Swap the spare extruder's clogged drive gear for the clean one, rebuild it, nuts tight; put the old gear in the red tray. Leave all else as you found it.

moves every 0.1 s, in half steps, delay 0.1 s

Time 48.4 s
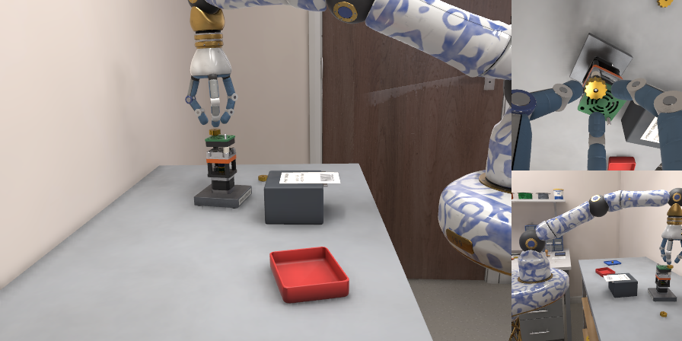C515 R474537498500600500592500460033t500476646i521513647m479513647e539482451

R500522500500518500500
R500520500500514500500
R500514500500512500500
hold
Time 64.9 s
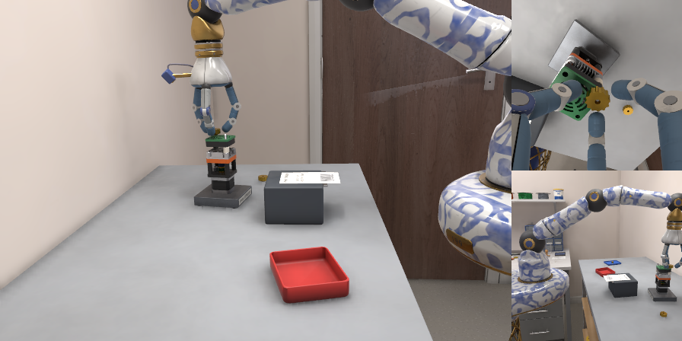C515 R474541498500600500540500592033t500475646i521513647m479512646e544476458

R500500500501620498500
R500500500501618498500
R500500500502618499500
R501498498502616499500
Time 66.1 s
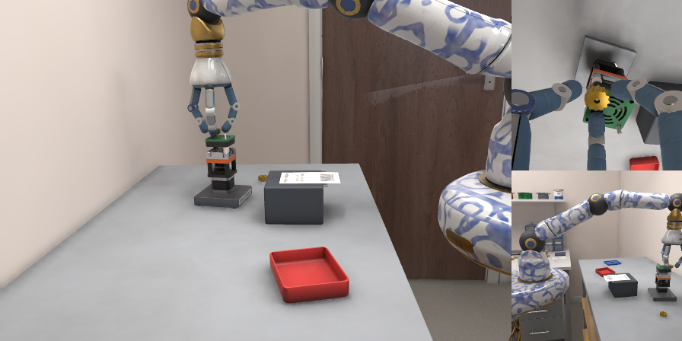C515 R474541498500600500586500449033t500475646i521513647m479512646e541480453

R499500498500498500500t500502500i498498500m502499500
Rt500504500i496497500m504498500
R500498500500498500500t500504500i496497500
Rt500504500i496498500m504498500
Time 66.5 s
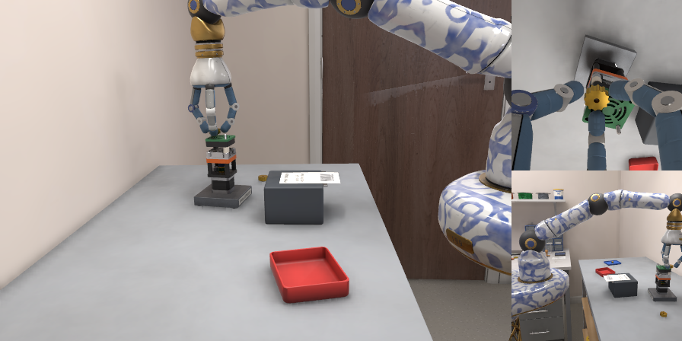C515 R474541498500600500586500450027t500478646i518510647m482511646e541480453

R500500500500498500500t500504500i495498500m504498500
R500500500500496500500t500504500i495497500m504498500
R500500500500488500500t500499500i500500499m504497500
R500500500500476500500t500502499i496498498m502499499
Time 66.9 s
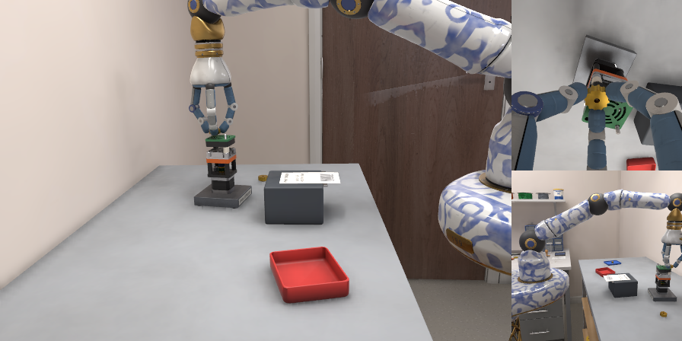C515 R474541498500600500589500454022t500481647i516510648m485509647e541480453

R500500500500458500500t500506497i491494495m507496496
R500500500500442500500t500509497i488492495m509496495
R500500500499422502500
R500500500499406502500
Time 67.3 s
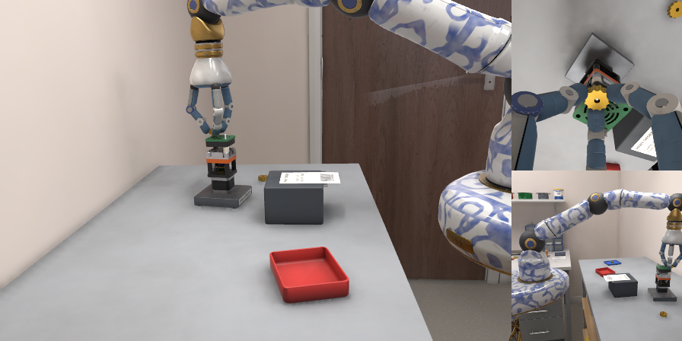C515 R474541498500600500600500494019t500482646i515510647m485508646e542479454

R500500500500394500500t500507497i490491494m510496495
R498500501500386500500t500508496i488490493m512496494
R498500501498382501500t500509495i487489492m513495493
R499498498499382502500t500510496i487488492m514494493e502494508
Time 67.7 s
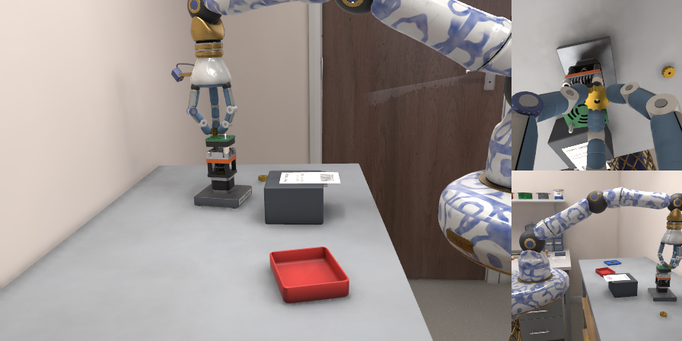C515 R474541498500600500572500569019t500482646i515510647m485508646e543477456

R499498498499382502500
R499498498498382501500
R498500499498382501500
R499500498499382502500
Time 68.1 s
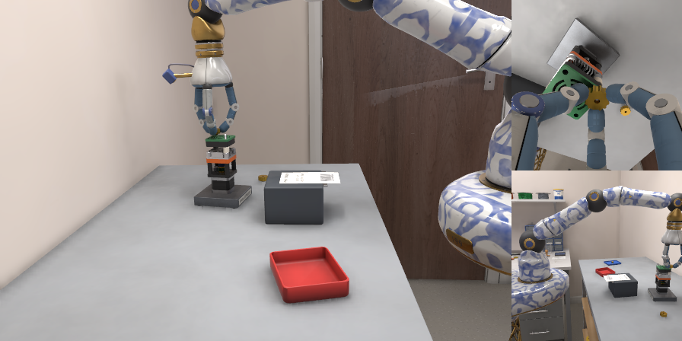C515 R474541498500600500494500600019t500482646i515510647m485508646e544476458

R499498498499382502500
R499500498500382500500
R499500498500382500500
R499498498498382501500i488488492m514495493
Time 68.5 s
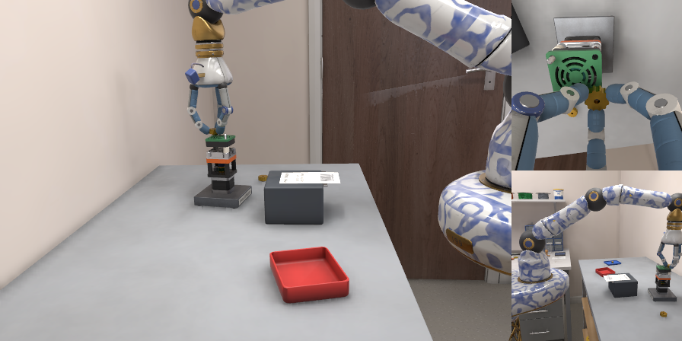C515 R474541498500600500420500560019t500483646i515510647m485508646e546475461

R499500498498382501500
R499500498498382501500
R501500498498382501500
R501500498498382501500
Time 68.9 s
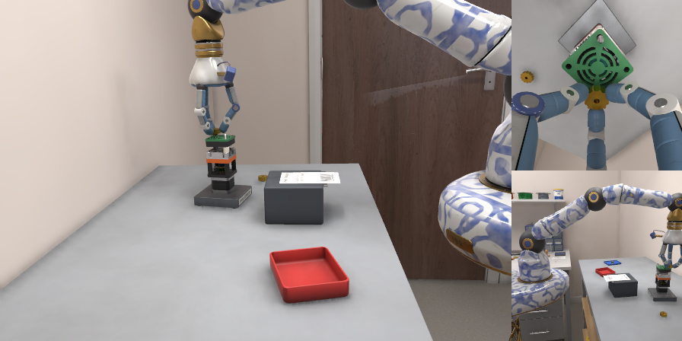C515 R474541498500600500403500477019t500482646i515509647m485508646e547475465

R501498498501382502500
R501500498501382502500
R501500498498382501500
R502500499498384501500
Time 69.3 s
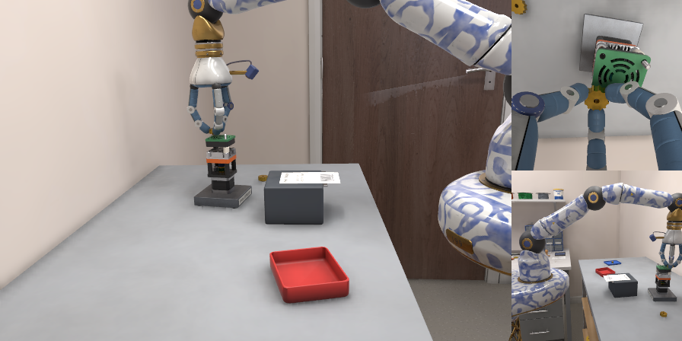C515 R473541498500600500455500411019t500482647i515509647m486508646e548475467

R502500499498384501500t500510495i488488492m514496493
R502498499501382502500
R502500499501382502500
R502500499501384502500
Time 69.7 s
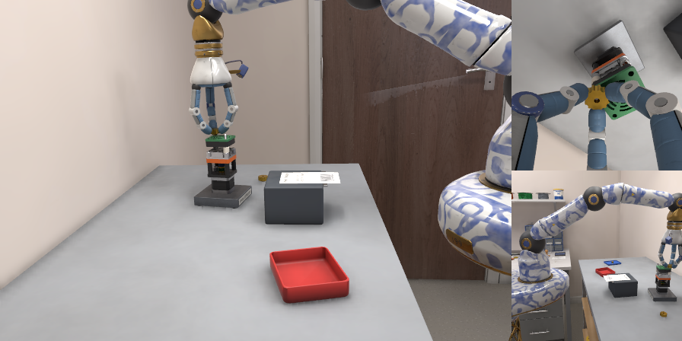C515 R473541498500600500539500408019t500482646i516509647m486509646e550475470

R502498501498392501500
R502498501498406501500
R502500501500428500500
R502500501500450500500e509506522
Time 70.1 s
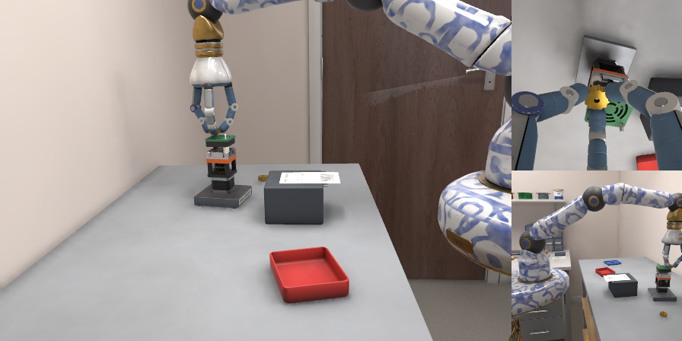C515 R474541498500600500589500454019t500482646i516508647m486509646e551476473

R501498502500474500500
Rt500511495i486490492m512495494
hold
hold
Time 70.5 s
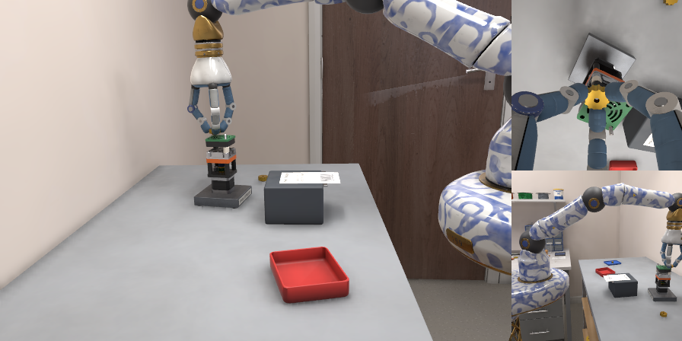C515 R474541498500600500594500465019t500482646i516508647m486509646e551476475

Rt500505498i493494497m506497498
R501500502500504500500t500499500i500499500m501500500
R501500502500508500500i501500500m499500500
R501500502500514500500t500498500i502501500m499501499
R500500500500534500500t500498500m499501499
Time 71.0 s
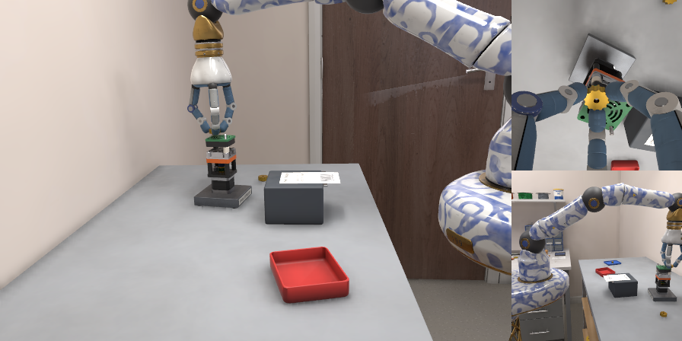C515 R474541498500600500593500463022t500480646i517509647m485509647e551476475

R500500500500556500500t500498500i503501500m499501499
R500500500500578500500t500497500i504502500m496502500
R500500500500596500500m495502500
R499498498501608498500t500498500
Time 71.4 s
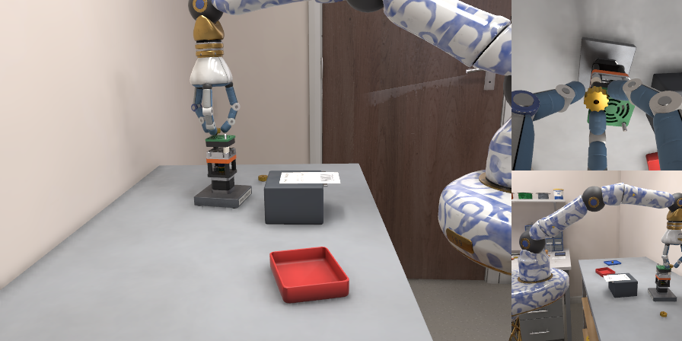C515 R474541498500600500565500424029t500477646i520511647m482511646e551475474

R499498498501614498500
R500500500499618498500i500501499
R502500501499620498500
R500500500501618498500m500500501
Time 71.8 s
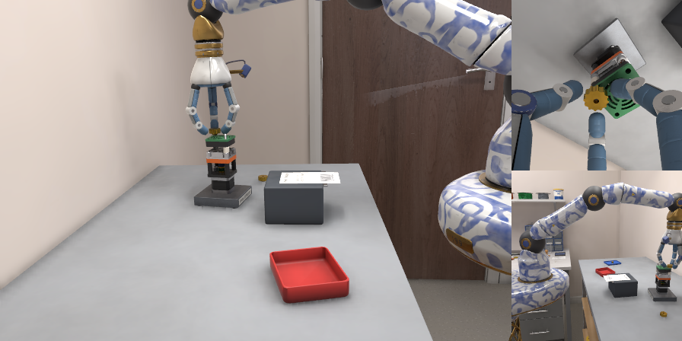C515 R474541498500600500486500401033t500476647i521512647m479513646e550475471

R499500498501618498500
R500500500502618499500
R501498502502620499500
R500498500499620498500
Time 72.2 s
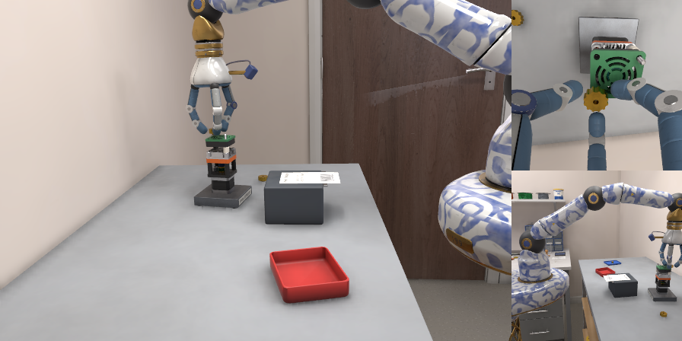C515 R474541498500600500415500448033t500476646i521512646m478513647e549474467

R500500500499618498500
R500500500501618498500
R500500500502618499500
R499500498500618500500
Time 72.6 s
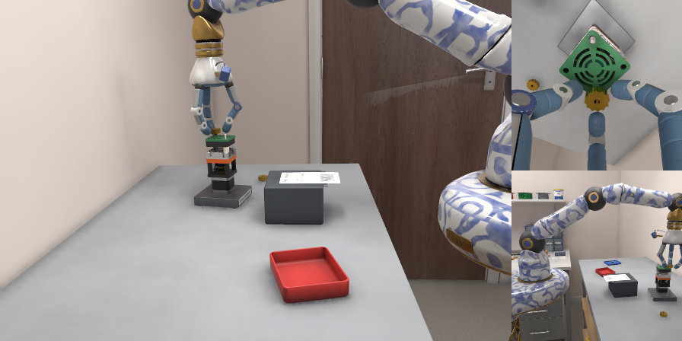C515 R474541498500600500405500532033t500476646i521512646m479513647e547475464

R502500499500618500500
R500500500501620498500
R500500500501620498500
R500500500502618499500
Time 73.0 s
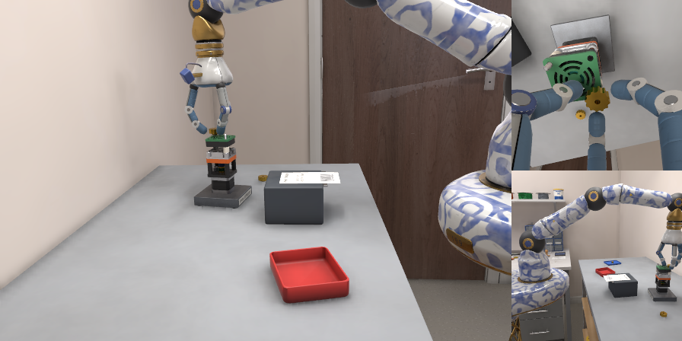C515 R474541498501600500465500594033t500476646i521512646m479513647e545476461

R500498500502618499500
R500498500500618500500
R500500500500620500500
R500500500502620499500
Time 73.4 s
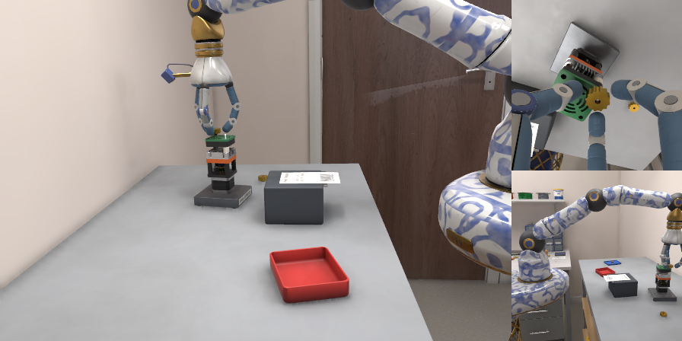C515 R474541498500600500549500587033t500476646i521512646m479513647e544476458

R500500500502618499500
R499500498500618500500
R500500500499618498500
R500498500499608498500
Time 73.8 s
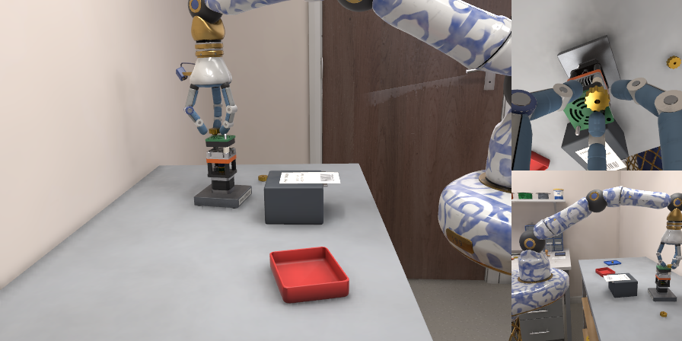C515 R474541498500600500599500517033t500476646i521512646m479513647e543477456

R500500500502594499500
R502500499502572499500
R500500500500550500500e490512486
R498500501500526500500
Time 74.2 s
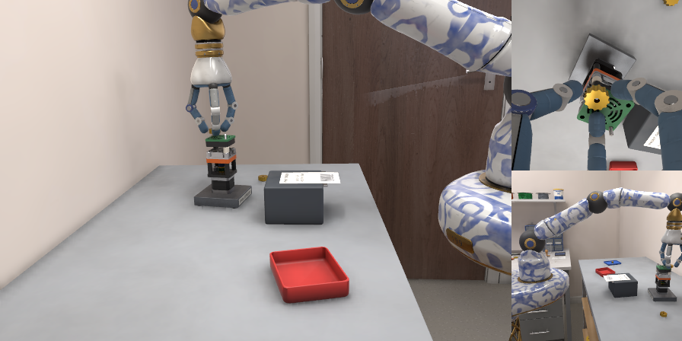C515 R474541498500600500590500456033t500476646i521512646m479513647e542479453

hold
hold
R502500501500500500500
hold
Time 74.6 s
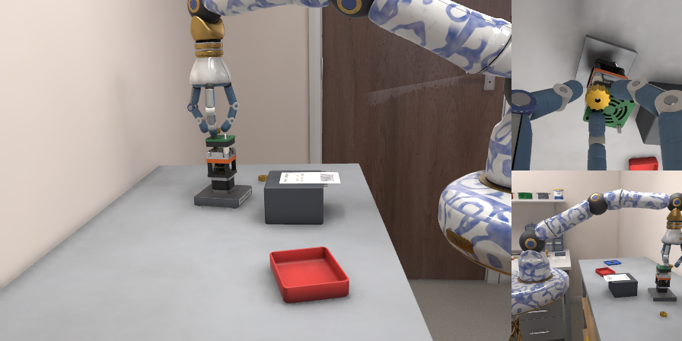C515 R474541498500600500586500450033t500476646i521512646m479513647e541479453

hold
Rt500503500i498499500m503498499
Rt500505500i497498500m505497499
R500498500500498500500i497498500m505497500
Rt500505500i496498500
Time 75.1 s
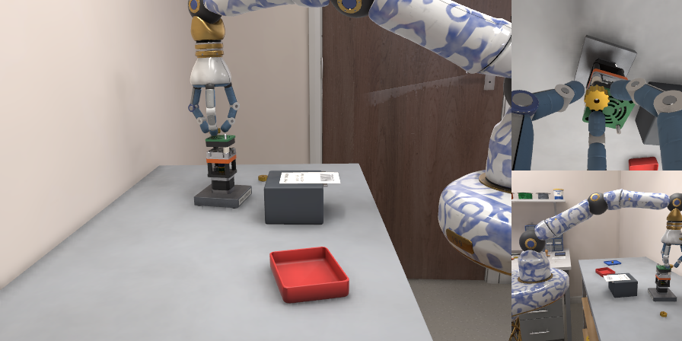C515 R474541498500600500586500450027t500479647i519511646m482511646e541479453

Rt500505500i496498500m504498500
R500500500500496500500t500500499m504497500
R500500500500488500500t500499499i501500500m502498500
R500500500500476500500t500506498i495497498m505497498
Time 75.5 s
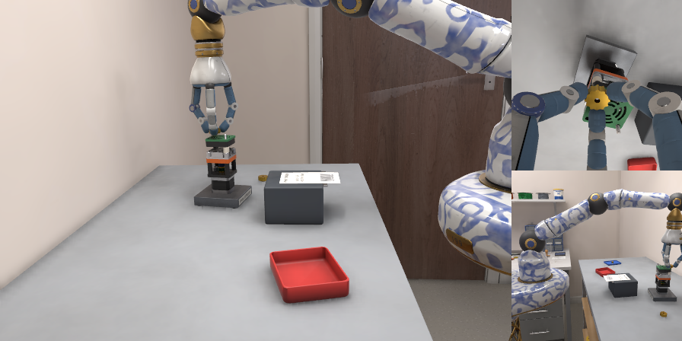C515 R474541498500600500588500452022t500481647i517510647m485509647e541479453

R500500500500458500500t500511496i490494495m509495494
R500500500500440500500t500510497m510495494
R500500500500422500500t500508497
R500498500498406501500t500508497i491493495m511495495
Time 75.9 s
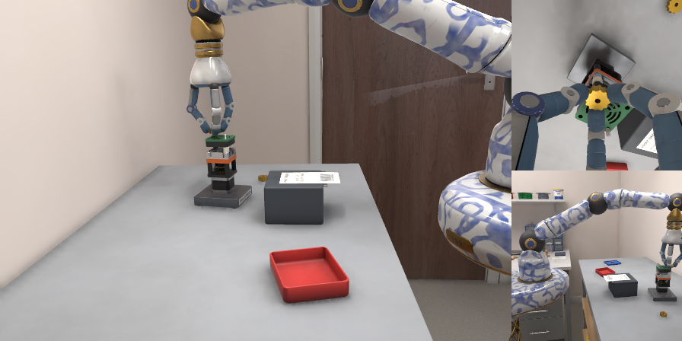C515 R474541498500600500598500479019t500483646i516511646m485508646e542479454

R502498499498394501500t500509496i490491494m512494494
R500500500498386501500t500510495i488490493m514494493
R500500500501384502500t500511495
R500498500499382502500e506494505
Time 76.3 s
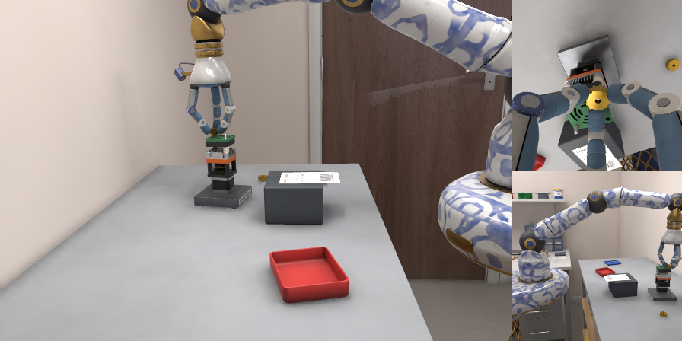C515 R474541498500600500586500552019t500483646i515511646m485508646e543478456

R500498500498382501500
R498500501500382500500
R500498500501382502500
R500498500499382502500
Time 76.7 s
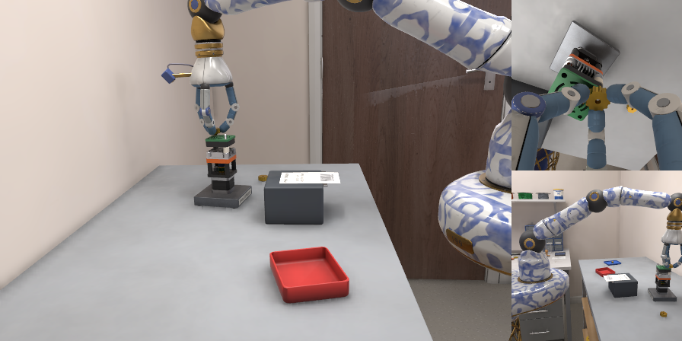C515 R474541498500600500516500599019t500483646i515511646m485508646e544476458

R498498501498382501500
R498498499498384501500
R498500499498382501500
R499500498499382502500
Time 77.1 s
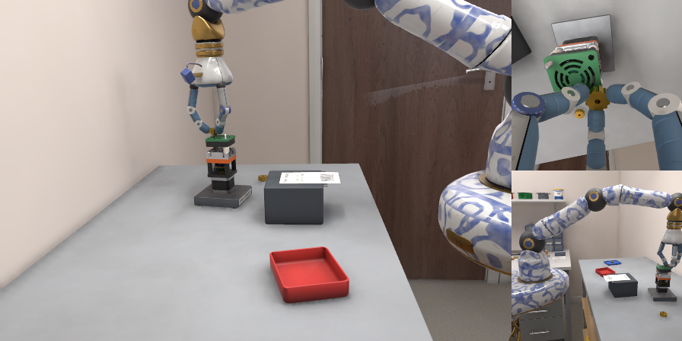C515 R474541498500600500427500568019t500483646i515511646m485508646e546475462

R499498498499382502500
R499498498500382500500m515495493
R499500498500382500500
R499500498498382501500
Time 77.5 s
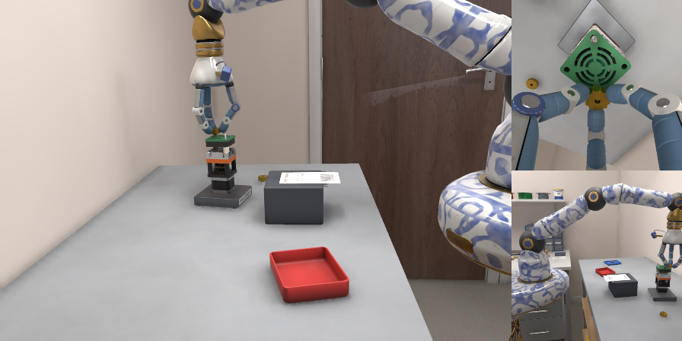C515 R474541498500600500401500488019t500483646i515510646m485508646e547475464

R499498498498382501500
R501500496499382502500
R501500498499382502500
R501498498498384501500
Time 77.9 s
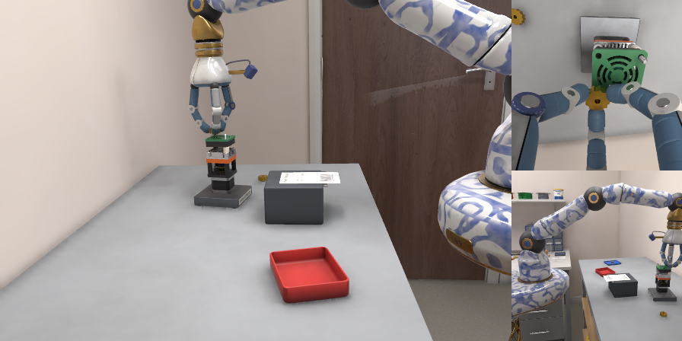C515 R474541498500600500446500416019t500483646i515510646m485508646e549474468

R501498498500384500500
R501500498500382500500
R503500497498382501500
R503498497498384501500
